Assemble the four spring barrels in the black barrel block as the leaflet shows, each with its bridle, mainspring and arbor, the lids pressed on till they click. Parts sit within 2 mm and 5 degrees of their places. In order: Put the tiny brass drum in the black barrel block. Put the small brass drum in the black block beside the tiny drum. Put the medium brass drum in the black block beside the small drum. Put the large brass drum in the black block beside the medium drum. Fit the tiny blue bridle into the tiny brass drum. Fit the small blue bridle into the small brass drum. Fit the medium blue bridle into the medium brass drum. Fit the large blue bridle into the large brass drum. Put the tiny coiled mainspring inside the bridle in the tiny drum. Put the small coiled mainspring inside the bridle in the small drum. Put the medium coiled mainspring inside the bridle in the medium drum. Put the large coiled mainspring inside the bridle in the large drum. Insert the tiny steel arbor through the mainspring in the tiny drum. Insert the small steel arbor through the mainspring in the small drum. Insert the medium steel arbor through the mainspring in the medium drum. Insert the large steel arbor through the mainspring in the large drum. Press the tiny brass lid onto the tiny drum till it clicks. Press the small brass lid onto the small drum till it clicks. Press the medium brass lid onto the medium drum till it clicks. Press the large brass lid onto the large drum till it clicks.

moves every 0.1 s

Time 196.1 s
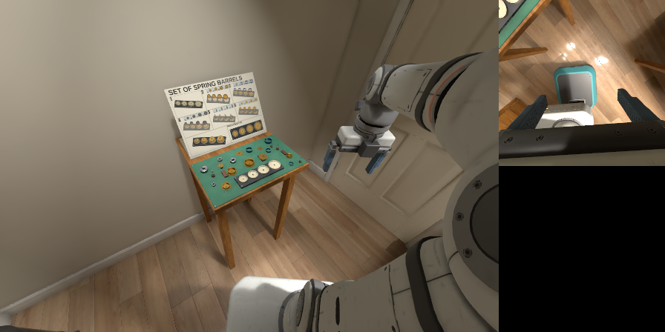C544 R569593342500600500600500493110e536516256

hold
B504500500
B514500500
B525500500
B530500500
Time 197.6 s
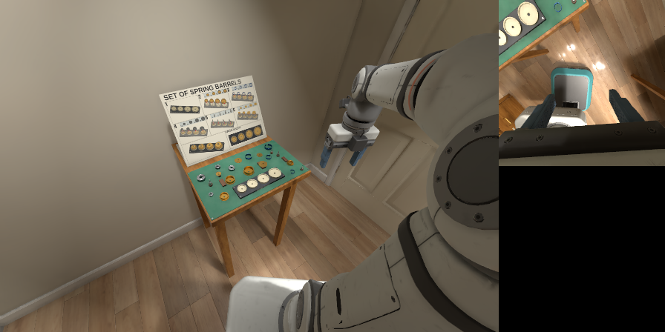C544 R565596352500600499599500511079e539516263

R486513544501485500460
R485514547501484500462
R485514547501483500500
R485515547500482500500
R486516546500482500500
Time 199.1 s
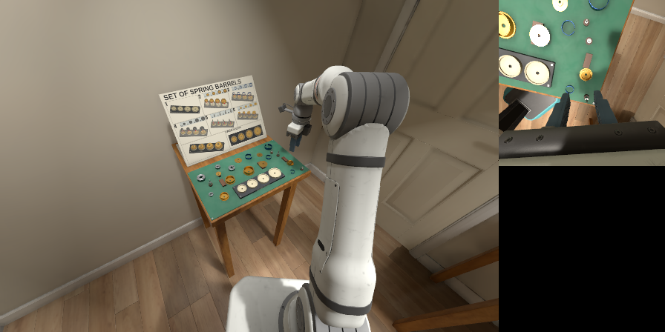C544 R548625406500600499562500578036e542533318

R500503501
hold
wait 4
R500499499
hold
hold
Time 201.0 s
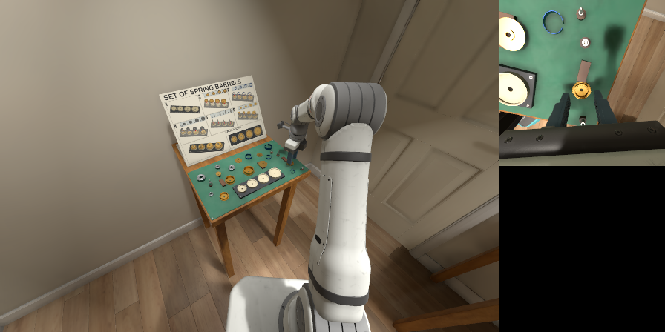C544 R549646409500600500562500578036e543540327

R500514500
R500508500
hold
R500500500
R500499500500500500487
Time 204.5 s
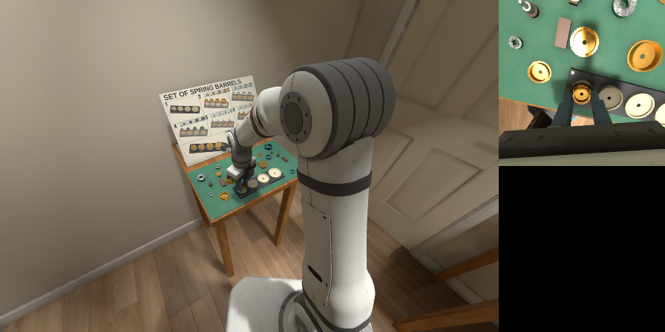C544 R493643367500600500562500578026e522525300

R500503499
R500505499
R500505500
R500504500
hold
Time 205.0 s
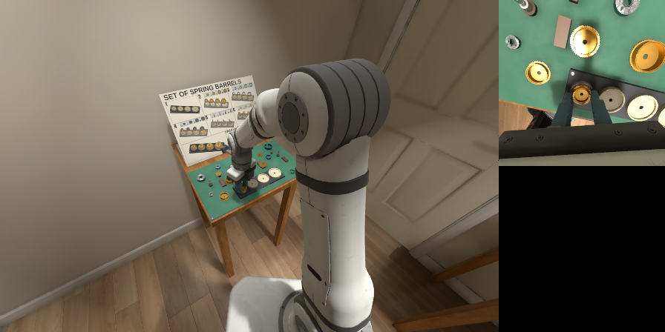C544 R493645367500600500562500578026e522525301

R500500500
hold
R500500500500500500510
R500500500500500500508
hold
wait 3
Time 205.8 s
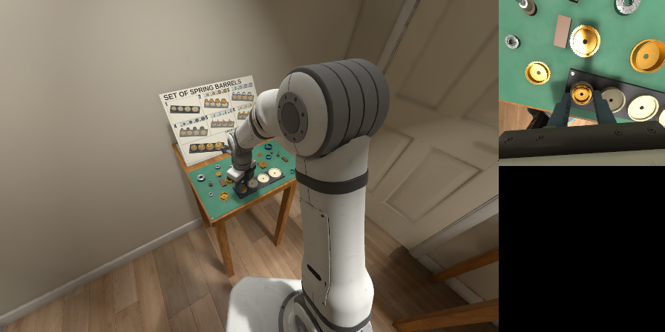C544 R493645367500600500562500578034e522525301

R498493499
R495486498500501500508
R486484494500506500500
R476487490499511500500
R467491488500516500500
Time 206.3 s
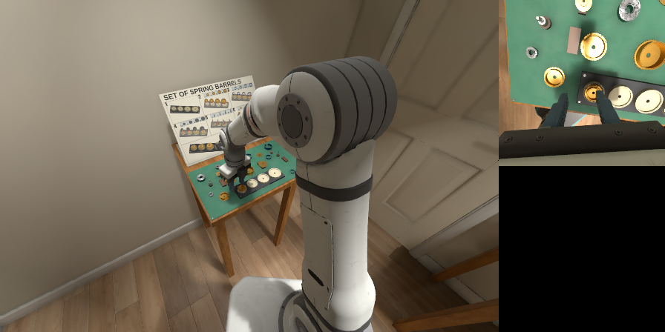C544 R486639364500600500570500571042e521524298

R466496488500518500500
R472501489500517501500
R480504492499515501500
R488504495
R494504498500503500500
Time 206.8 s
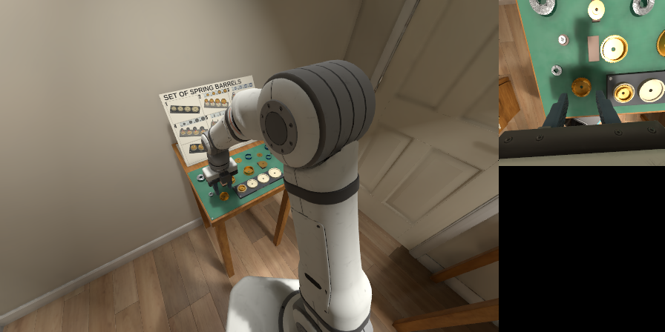C544 R474640360500600500585500552042e516525297

hold
hold
hold
R500509500
R500517500
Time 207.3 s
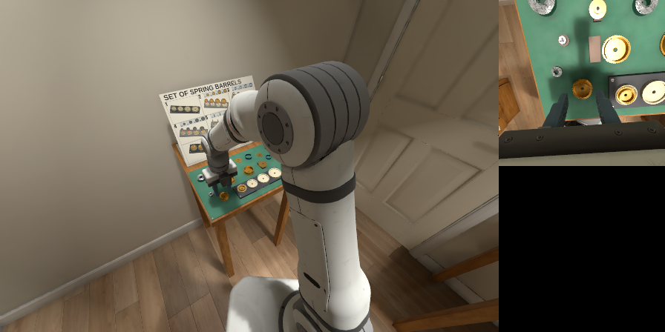C544 R474643360500600500585500552042e515525298

R501520500
R501516500
R500510500
R499505500
R500502500
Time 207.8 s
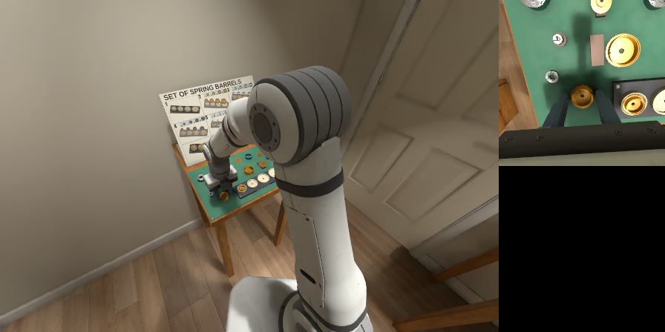C544 R474649360500600500585500552042e513527301

hold
hold
R500500500500500500487
hold
hold
hold
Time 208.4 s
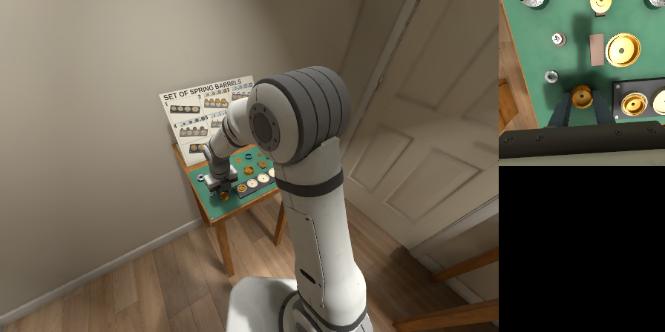C544 R474649360500600500585500552032e513527301

hold
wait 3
R500493500
R502487501
R509483504
R518483509
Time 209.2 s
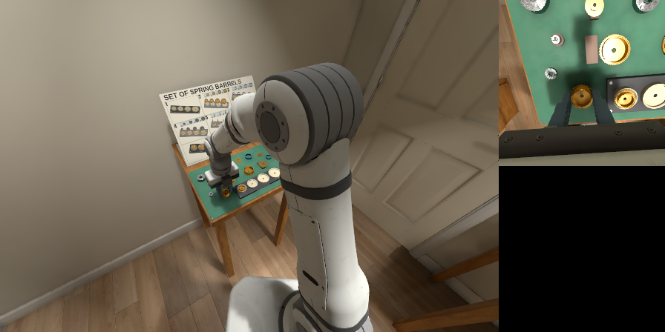C544 R477644361500600500585500552032e515526300

R529486514
R536490517
R540495519
R539499519
R534502517
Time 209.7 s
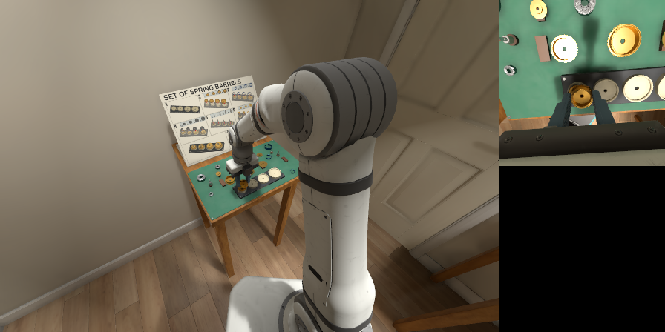C544 R495640370499600500585501552032e523525300

R528503514
R520504510
R512505506
R506504503
R502502501
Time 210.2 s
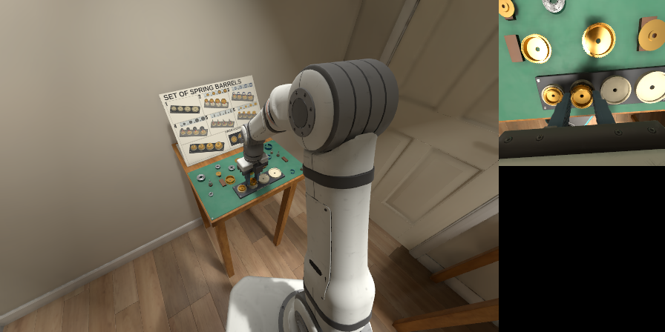C544 R503643374500600500585500552032e525526304

R501501500
hold
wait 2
R499500500
R499501500
R500503500
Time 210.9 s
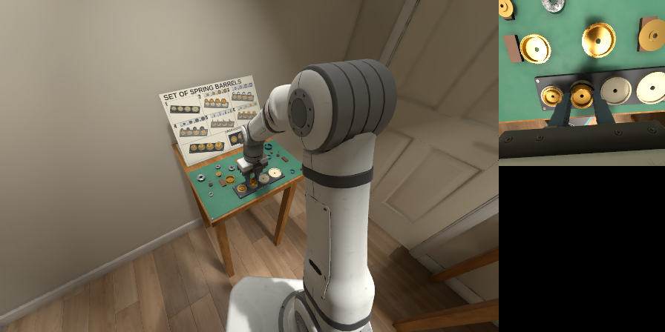C544 R503643374500600500585500552032e525526304

R500505500
R500505500
R500504500
hold
hold
R500500500500500500508
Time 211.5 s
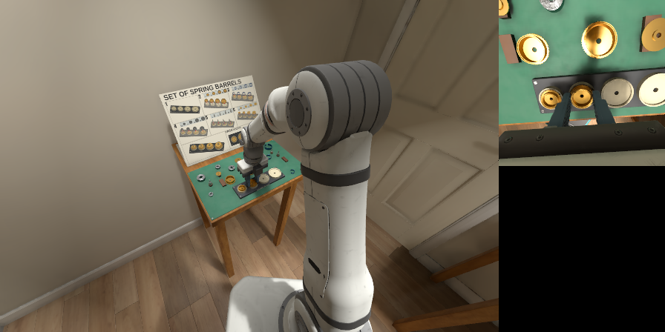C544 R503645374500600500585500552032e525526305

hold
hold
hold
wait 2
R499494500
R497488500500498500508
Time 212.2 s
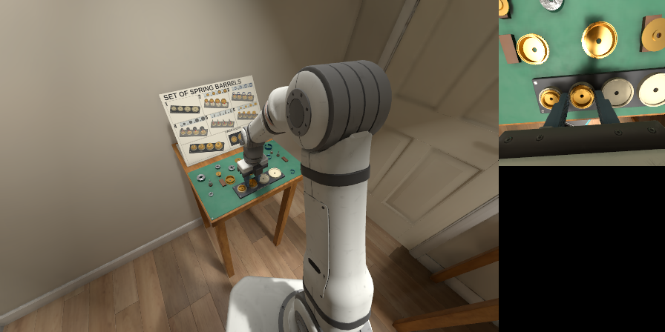C544 R503645374500600500585500552040e525526305

R489485503500487500500
R479486507500474500500
R469490511500463500500
R463493512500457500500
R463497511500455500500
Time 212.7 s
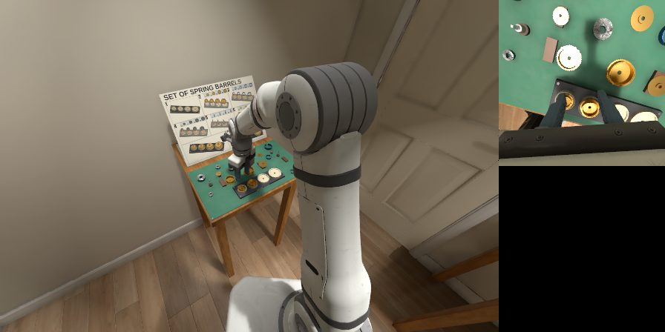C544 R491639378500600500551500586048e521528306

R468500510500455500500
R476503508500459500500
R483504506501466500500
R490504503501480500500
R495503501500492500500
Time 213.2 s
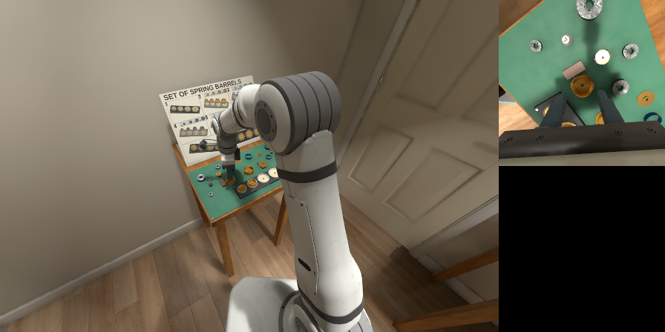C544 R479640382500600500490500599048e515531310

hold
hold
R500500500
hold
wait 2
R500508500
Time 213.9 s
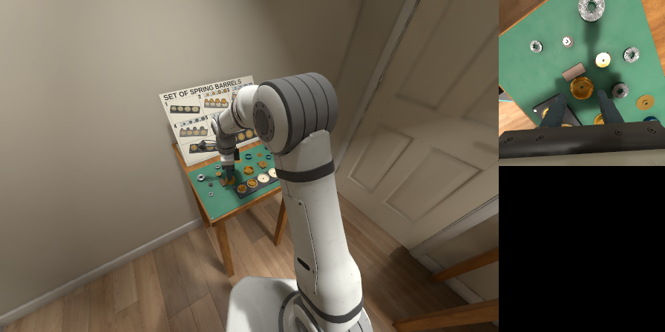C544 R479640382500600500489500599048e514532311

R500517500
R500519500
R500515500
R500510499
R500506500
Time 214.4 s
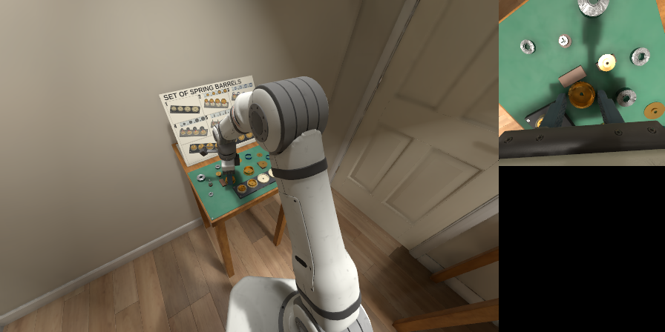C544 R479648382500600500489500599048e513534314

R500503500
hold
hold
R500499500500500500487
hold
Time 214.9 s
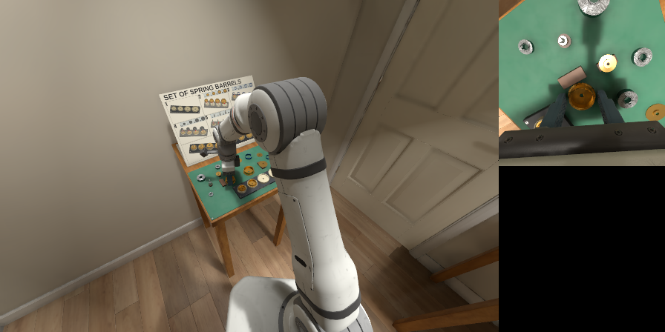C544 R479649382500600500489500599045e513534314

hold
hold
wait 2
R500493500
R502485500
R512480499
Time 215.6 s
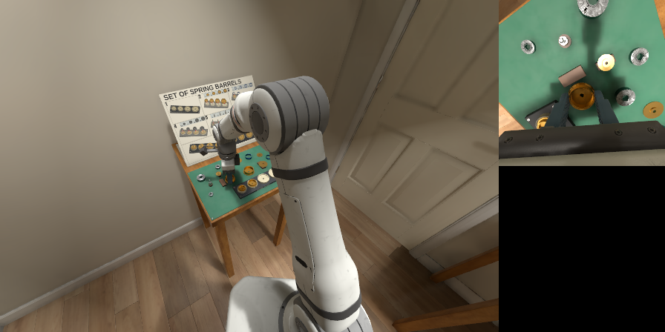C544 R479646382500600500489500599038e513533313

R524480499
R537483499
R545488500
R550494499
R550498500
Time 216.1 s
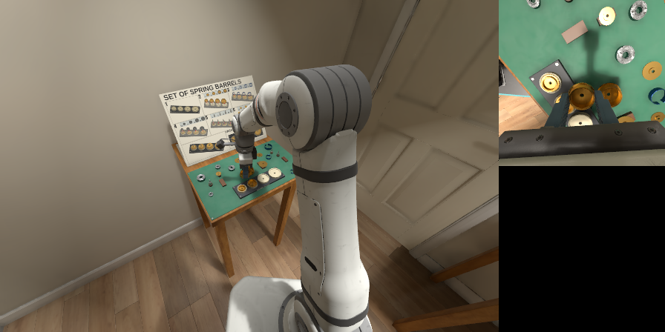C544 R498639382500600500489500599038e523528308

R544503500
R536506500
R524507500
R514507499
R506506500
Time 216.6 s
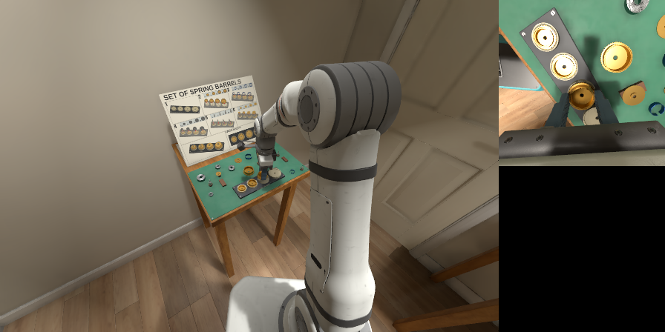C544 R514641382500600500489500599038e529527307

R502504500
hold
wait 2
R500500500
R501501500
R501503500
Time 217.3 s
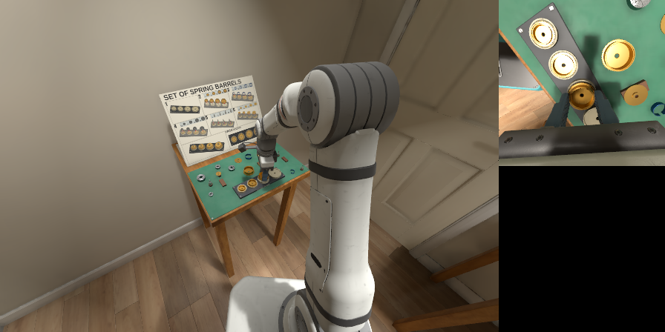C544 R515643382500600500489500599038e529527308

R500505500
R500505500
R500504499
hold
hold
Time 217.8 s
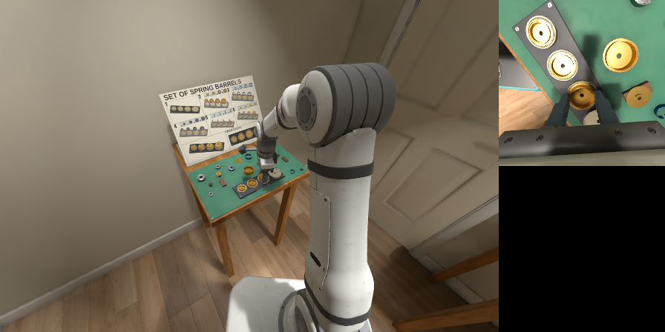C544 R515645381500600500489500599038e529528309

hold
R500500500500500500510
R500500500500500500508
hold
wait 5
R500494500
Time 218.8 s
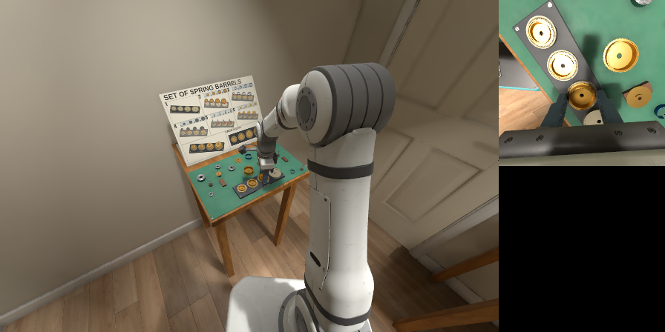C544 R515645381500600500489500599046e529528309

R498489501500502500508
R493487506501513500500
R486489512500526500500
R479492519500537500500
R475495522500543500500
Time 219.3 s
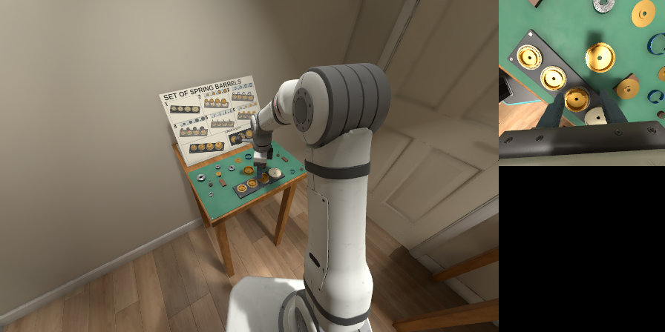C544 R510640386500600500521500598054e527529310

R476498522500545501500
R479500519500545501500
R484502515500541501500
R488502510500535500500
R493502505500521500500
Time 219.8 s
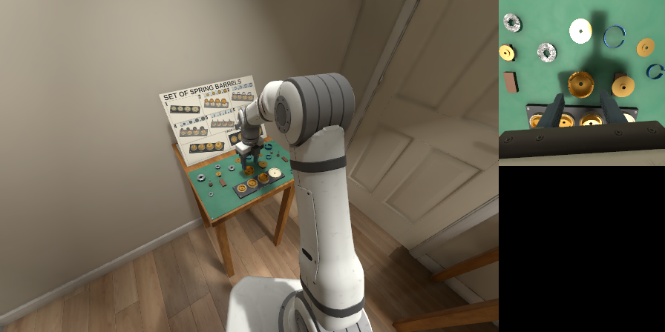C544 R500640395500600500581500558054e523534317

R497502503
hold
hold
hold
R500508500
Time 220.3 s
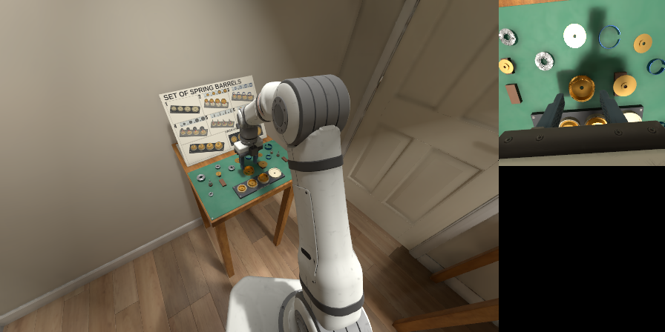C544 R499641396500600500585500553054e522534318

R500516500
R500518500
R500513500
R500509500
R500506500
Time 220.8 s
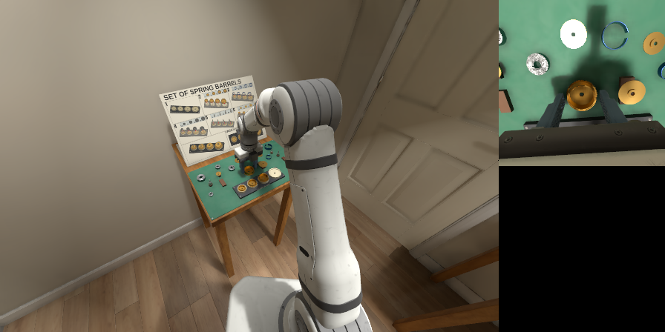C544 R499648396500600500585500553054e521537321

hold
hold
R500499500500501500487
hold
hold
hold
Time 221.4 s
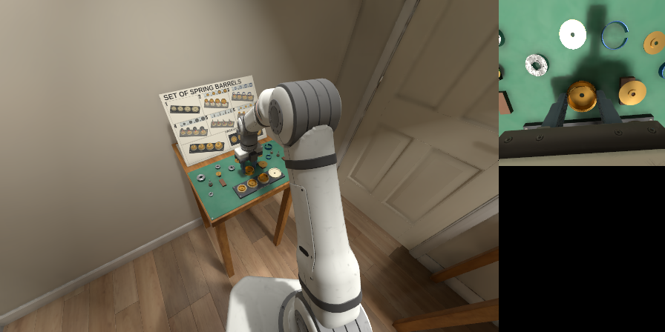C544 R499648396500600500586500552044e521537321

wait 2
R500494500
R501487499
R508481498
R517479496
R528482494
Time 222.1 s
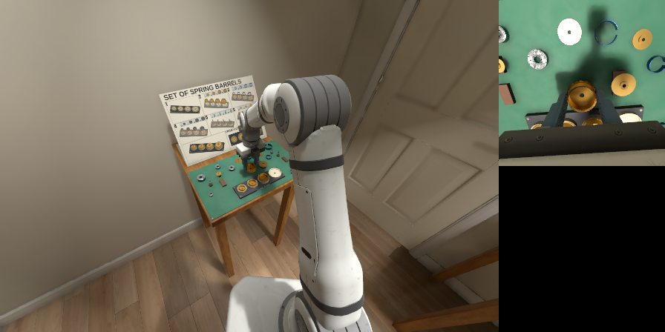C544 R502642395500600500586500552044e524534318

R537487492
R542493491
R542498491
R537503492
R530506494
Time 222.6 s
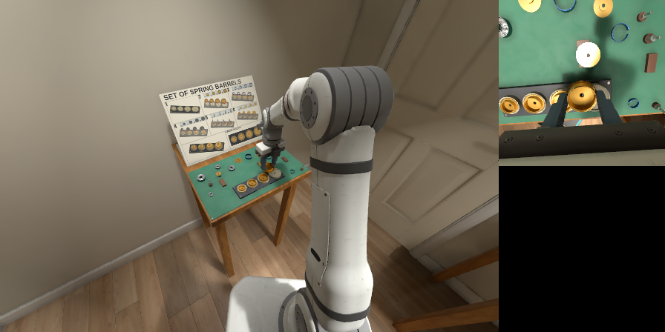C544 R522639391500600500585500552044e532529312

R520507496
R511507498
R505506499
hold
R500501500
